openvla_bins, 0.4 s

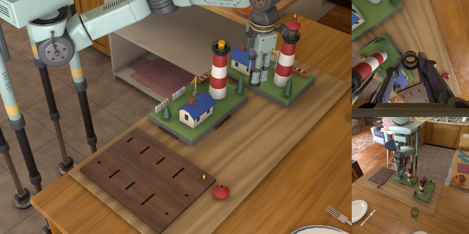R 234 -131 1284, 2 73 68, 33 64 -70, 34. Base. Camera 996, 0 -74 -68

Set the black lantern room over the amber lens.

85 55 141 128 115 117 61 128 128 128
